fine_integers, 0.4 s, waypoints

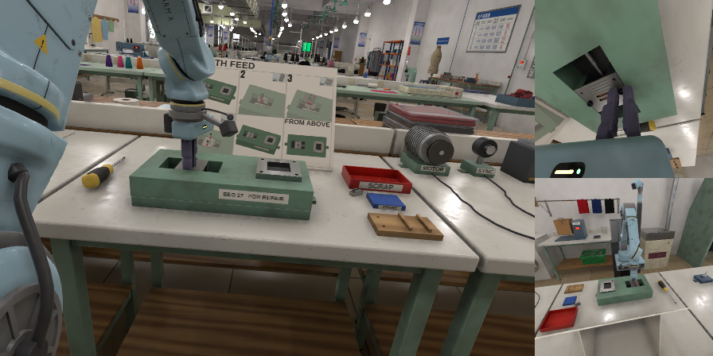R 560 -19 77, 1 -1 -100, -97 22 -1, 7. Base. Camera -56 -173 298, 93 -1 -36, 3 -100 8
56027,-1901,7680,19552,-24581,152,727,0,0,0

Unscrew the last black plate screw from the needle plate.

56128,-2290,7788,28598,-12950,63,0,2,30,1
